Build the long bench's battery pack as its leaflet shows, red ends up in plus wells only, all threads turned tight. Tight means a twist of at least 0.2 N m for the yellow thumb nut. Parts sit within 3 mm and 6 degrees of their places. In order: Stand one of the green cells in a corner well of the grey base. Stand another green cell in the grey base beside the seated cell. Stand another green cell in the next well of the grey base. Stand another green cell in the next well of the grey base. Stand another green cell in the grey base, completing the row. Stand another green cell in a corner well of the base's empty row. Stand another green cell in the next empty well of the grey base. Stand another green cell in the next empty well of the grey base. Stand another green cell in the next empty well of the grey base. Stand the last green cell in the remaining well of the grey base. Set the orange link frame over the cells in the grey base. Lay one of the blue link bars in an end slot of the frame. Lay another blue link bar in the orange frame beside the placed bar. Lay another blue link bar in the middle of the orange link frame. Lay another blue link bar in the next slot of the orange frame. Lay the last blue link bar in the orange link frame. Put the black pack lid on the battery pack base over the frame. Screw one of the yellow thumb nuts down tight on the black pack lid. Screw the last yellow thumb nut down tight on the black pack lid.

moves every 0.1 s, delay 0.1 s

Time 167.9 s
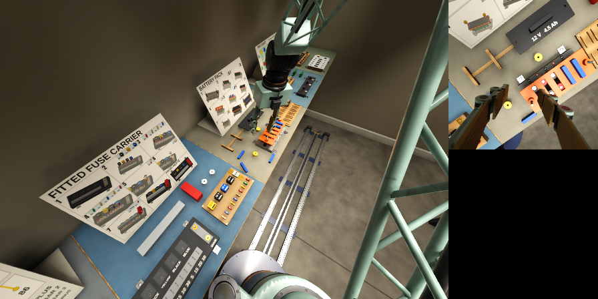C554 R545635375501600501595498532072e548462296

R459515467498468501500
R463525472498468502500
R471529478498472502500
R480527484499477502500
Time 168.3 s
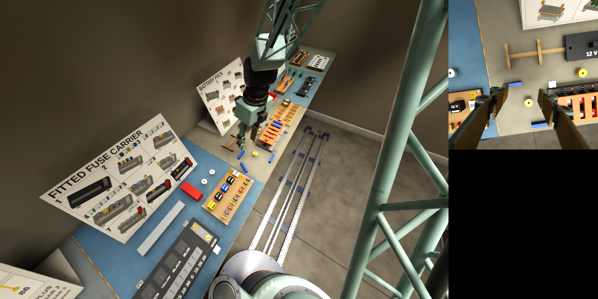C554 R529644362501600501570498572072e538462295

R488523490499484502500
R494517495499491501500
R497508499499496501500
R499502500
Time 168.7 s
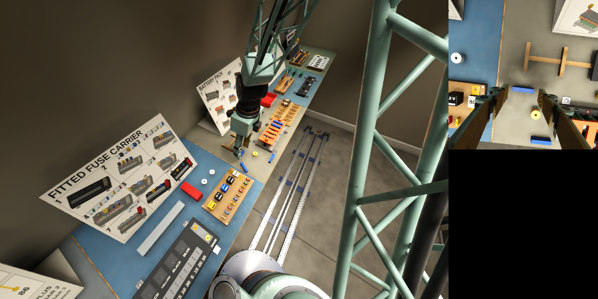C554 R525651359501600500556499583072e536465299

hold
hold
R501507500
R501514500
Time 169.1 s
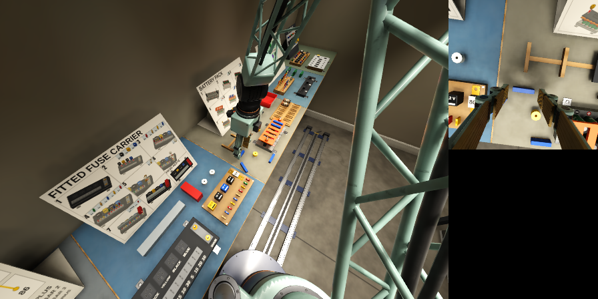C554 R525653359500600500556500583072e536466301

R500516500
R500512500
R500507500
hold
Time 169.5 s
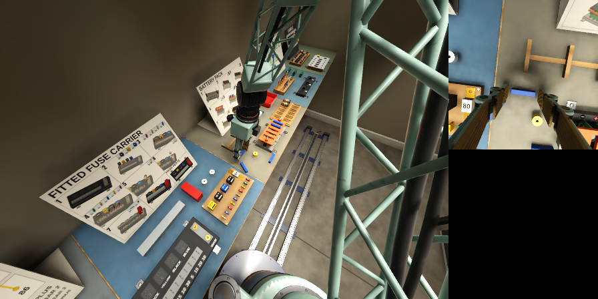C554 R525658359500600500557500582072e535469304

hold
hold
R500500500500500500476
hold
hold
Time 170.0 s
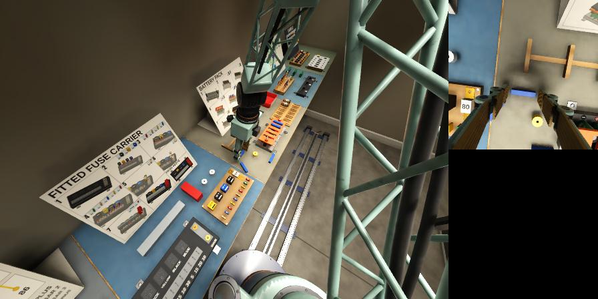C554 R525658359500600500557500582070e535469305

hold
hold
hold
R500498500
R501489501500503500500
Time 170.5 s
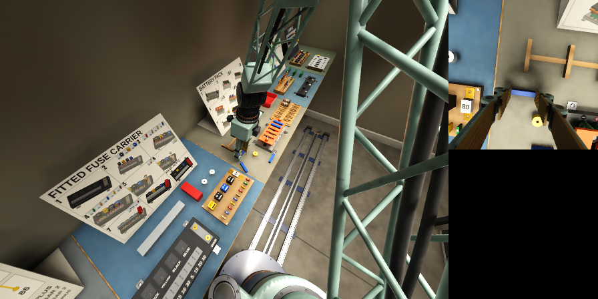C554 R525658359500600500557500582057e535469304

R503478502500507500500
R508469506500513500500
R515463511500520500500
R524459517499527500500
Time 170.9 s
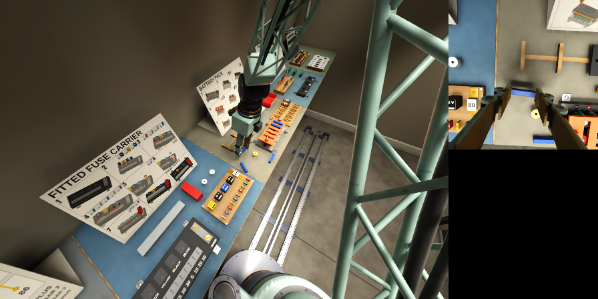C554 R528647361500600501568500573057e539463296

R531460522499532500500
R540475528499534500500
R547492533500535499500
R550501536500536499500
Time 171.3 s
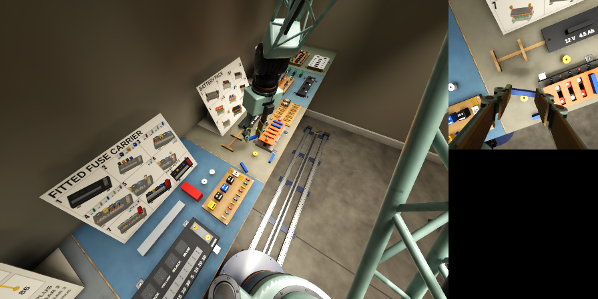C554 R543633372498600500595502532057e550461295

R550502536501536498500
R546504533501537498500
R539507528501537498500
R531509522501532498500
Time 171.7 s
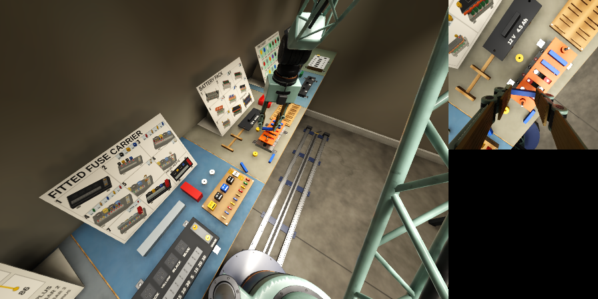C554 R563634386498600499597502477057e560468304

R522510516502526498500
R513514509501518498500
R505516504501510498500
R501511501501504499500
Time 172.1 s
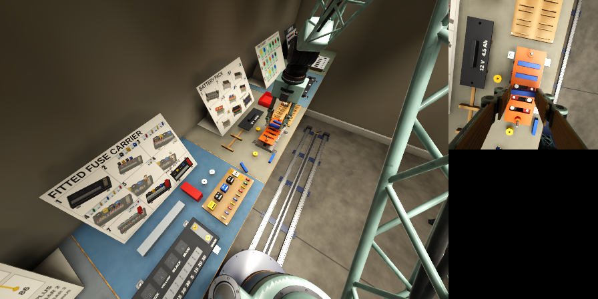C554 R571639392499600499584501445057e563472309

R500504500
hold
hold
hold
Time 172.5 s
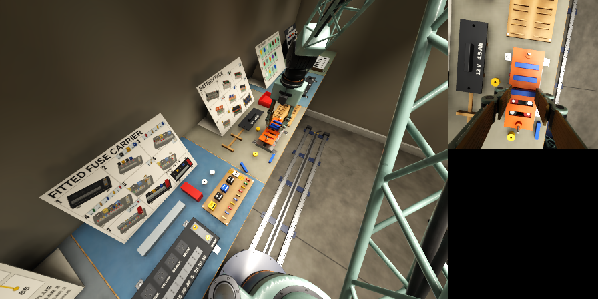C554 R571641392500600500583500444057e563472309

R500502500
R500505500
R500506500
R500506500
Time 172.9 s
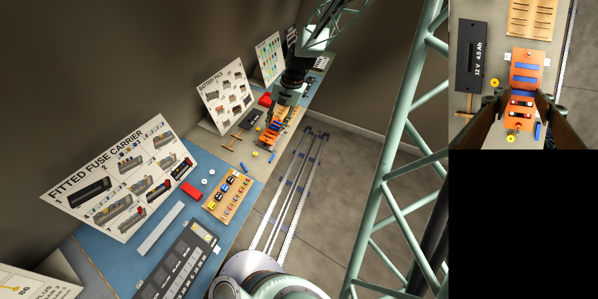C554 R571643392500600500583500444057e563473310

R500504500
R500502500
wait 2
R500500500500500500515
hold
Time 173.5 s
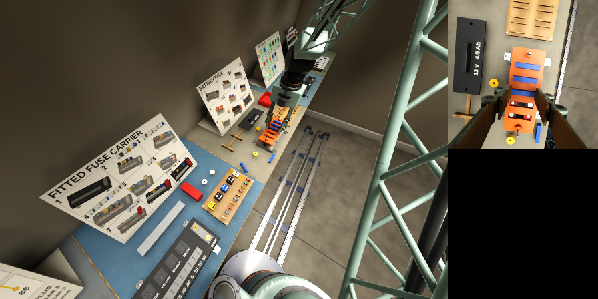C554 R571644392500600500583500444057e563474311

hold
hold
hold
hold
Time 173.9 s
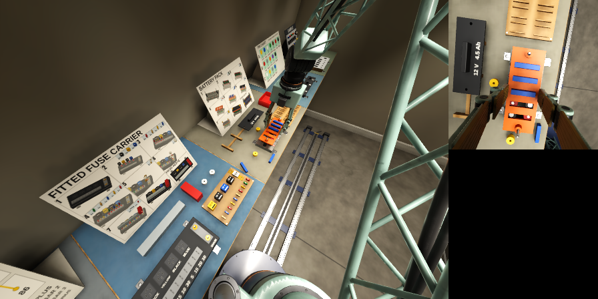C554 R571644392500600500583500444072e563474311

R500497500500499500500
R500488499500495500500
R500479496500490500500
R499477489500483500500
R498480482500475500500
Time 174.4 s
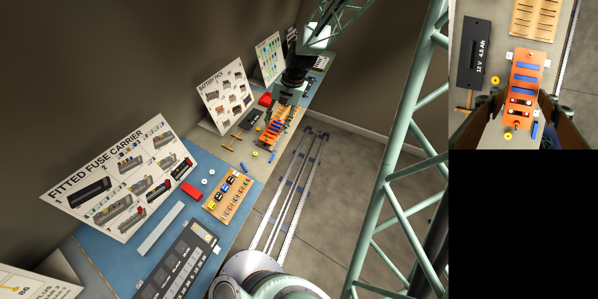C554 R571638391500600501588501453072e563469306

R497481475500469500500
R496484470499466500500
R496492463499465500500
R495498458499464500500
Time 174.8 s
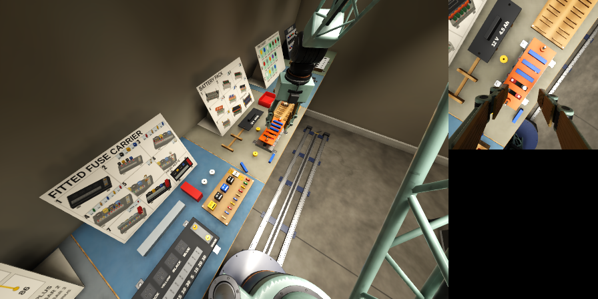C554 R570630379500600501600500500072e562461294

R495501456499464499500
R495507459498464499500
R496523466498466500500
R498536475498469500500
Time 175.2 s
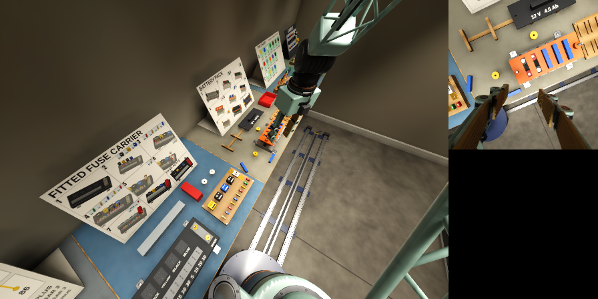C554 R568633361500600502585499553072e561457287

R498538481498474500500
R498532486499480500500
R499525492499486500500
R500518495499491500500
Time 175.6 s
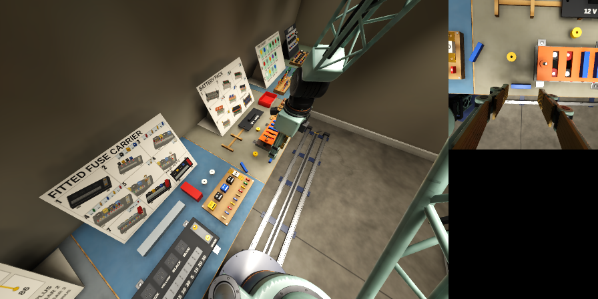C554 R567648353500600500560500580072e561462295

R500508499500496500500
hold
R500500500
hold
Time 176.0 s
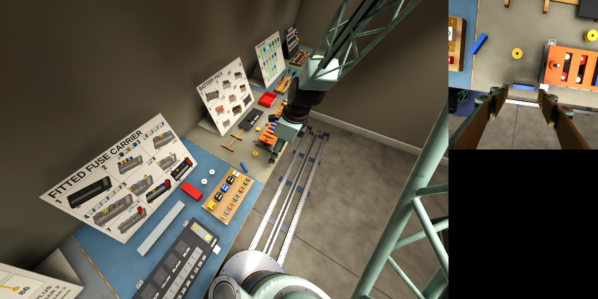C554 R567651352500600500556500583072e561463297

hold
R500507500
R500514500
R500516500
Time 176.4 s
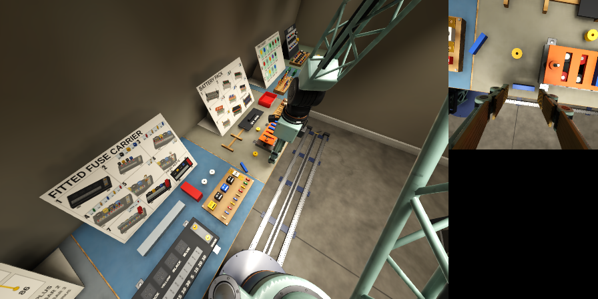C554 R567654352500600500556500583072e562465299

R500512499
R500507500
hold
hold
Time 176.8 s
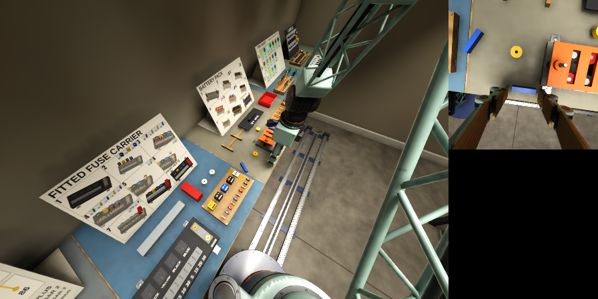C554 R567658352500600500556500583072e562467302

hold
hold
R500500500500500500476
hold
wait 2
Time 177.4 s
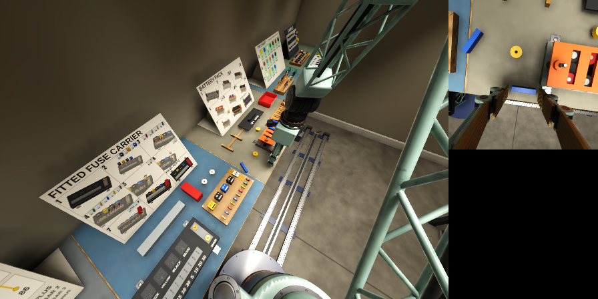C554 R567658352500600500556500583066e562467302

hold
hold
R500494500
R500484500500499500500
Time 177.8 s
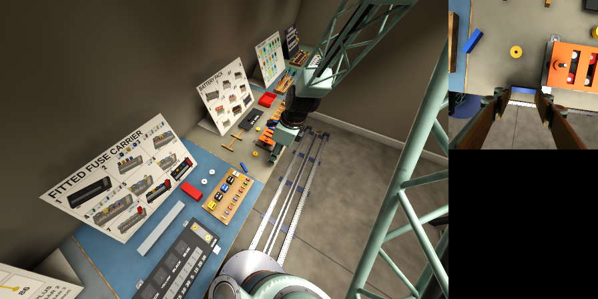C554 R567658352500600500556500583057e562466301

R501473501500497500500
R501465503500494500500
R501464508499487500500
R501471517499477500500
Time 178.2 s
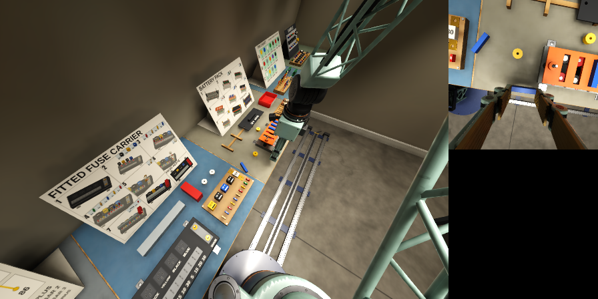C554 R567645353500600501549499587057e561459291

R501483526499470500500
R502493530500466500500
R502500530500465500500
R501502530501465500500
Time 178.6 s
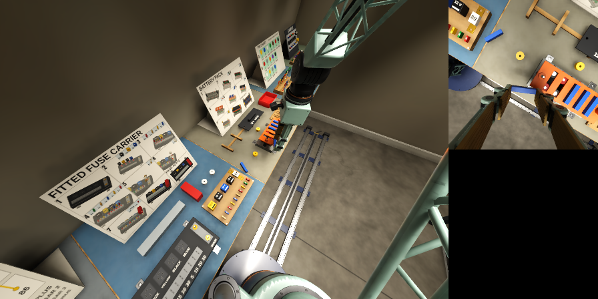C554 R568638364500600499505501600057e561461294

R500501530502464500500
R501500529502465500500
R501499529502466500500
R500498527501468500500
